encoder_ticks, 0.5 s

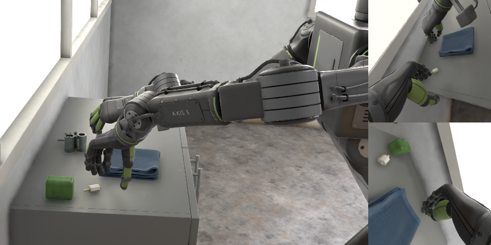R joints 40 9 -42 88 -11 -78 16, 616 -108 81, 30 -42 -85, 94 29 19, 5, tips 15 39 124, 21 57 125, 4 60 125, -12 66 122, -27 83 111. L joints 93 39 -114 83 108 -30 -19, 575 133 88, 3 -4 -100, -60 79 -5, 59, tips 15 -10 125, 21 -83 126, 4 -83 125, -13 -84 122, -27 -86 109. Torso joints 417. Camera 525 1118 594, -9 -93 -35, -99 6 9
2502,2154,1570,3052,1927,1165,2236,5,15,39,124,21,57,125,4,60,125,-12,66,122,-27,83,111,3111,2488,754,2990,3280,1706,1833,59,15,-10,125,21,-83,126,4,-83,125,-13,-84,122,-27,-86,109,417

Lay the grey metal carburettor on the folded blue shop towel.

2516,2180,1615,3029,2024,1208,2193,55,15,5,124,21,82,126,4,84,125,-12,86,122,-27,88,109,3111,2488,753,2991,3278,1707,1835,59,15,-10,125,21,-84,125,4,-83,125,-13,-84,122,-27,-85,109,417
